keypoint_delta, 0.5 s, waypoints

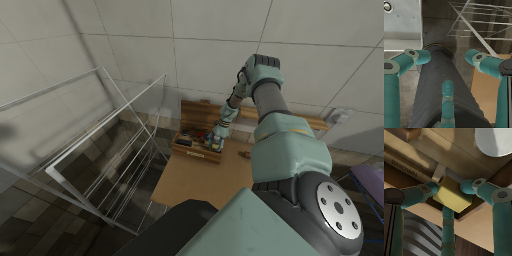R 141 608 502, -22 95 -23, 94 14 -32, 36, tips 0 -24 146, 24 14 146, -22 13 146. L -424 203 -26, -16 97 20, -29 -24 93, 55, tips 0 35 147, 30 -18 147, -31 -18 147. Base. Head -38 42. Camera 718, 0 67 74, 100 0 0

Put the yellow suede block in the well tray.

R497500499514501496487497505t500504499i492496497m508497497 L499500500500499504503502496t500500500i500500500m500500500 B500500500
